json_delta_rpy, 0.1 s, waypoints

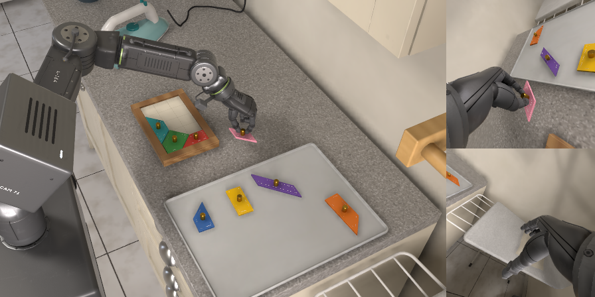R 460 -333 1185, 0 0 -100, 100 0 0, 81, tips 13 -10 103, 18 89 104, 3 90 105, -11 90 102, -24 88 86. L 552 357 997, 1 0 -100, -85 52 -1, 1, tips 12 -30 105, 13 -51 105, 6 -37 56, -8 -35 50, -18 -34 45. Base. Camera 159 -494 1937, 25 63 -73, 93 -37 0

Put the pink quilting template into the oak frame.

{"right": {"position": {"x": -0.3, "y": -0.2, "z": 0.1}, "rotation": {"roll": -0.1, "pitch": -0.1, "yaw": 0.0}}, "left": {"position": {"x": -32.7, "y": 30.6, "z": -0.3}, "rotation": {"roll": 0.1, "pitch": 0.1, "yaw": 1.4}, "grip": 0.00, "thumb": {"thumb_x": 1.2, "thumb_y": -6.4, "thumb_z": -1.8}, "index": {"index_x": 0.7, "index_y": 5.2, "index_z": -1.3}, "middle": {"middle_x": -0.1, "middle_y": 0.1, "middle_z": 0.3}, "ring": {"ring_x": -0.2, "ring_y": 0.7, "ring_z": 0.9}, "little": {"little_x": 0.3, "little_y": 0.0, "little_z": -0.1}}, "base": {"forward": 0.1, "left": -0.6, "turn_left": -0.1}}
